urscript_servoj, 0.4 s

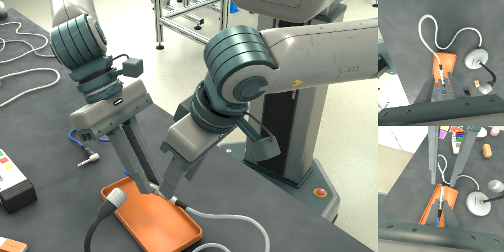R joints 90 7 -98 60 -65 59 -43, 737 122 86, 1 51 -86, 100 -2 0, 15. L joints 91 34 -89 71 108 -79 -56, 735 184 125, -1 -37 -93, 100 -2 0, 41. Torso joints 658. Camera 1125 499 608, -64 -48 -60, -60 80 0
servoj([1.5775, 0.1147, -1.7159, 1.0393, -1.1400, 1.0309, -0.7466]) # right
rq_move(225) # right
servoj([1.5894, 0.6014, -1.5581, 1.2467, 1.8857, -1.3720, -0.9739]) # left
rq_move(172) # left
set_torso([0.658])

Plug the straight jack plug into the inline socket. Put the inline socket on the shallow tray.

servoj([1.4863, 0.1280, -1.7205, 1.0334, -1.1633, 0.9447, -0.7919]) # right
rq_move(255) # right
servoj([1.6380, 0.7029, -1.5591, 1.3093, 1.9217, -1.4228, -0.9984]) # left
